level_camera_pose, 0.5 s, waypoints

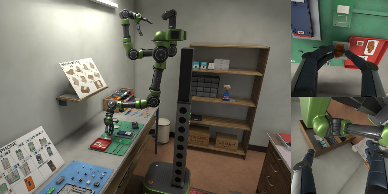R 4 -68 1811, 66 71 25, -62 70 -35, 126, tips 0 -75 146, 12 74 147, -12 74 147. L -287 770 1354, 0 100 1, -29 1 -96, 26, tips 0 23 145, 12 -21 147, -12 -21 146. Base. Camera 1694, 1 31 95, 100 -2 0
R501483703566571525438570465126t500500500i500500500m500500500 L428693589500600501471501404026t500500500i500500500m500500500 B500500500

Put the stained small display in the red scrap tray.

L409698571501600500471501404011t500490496i500509497m500508497
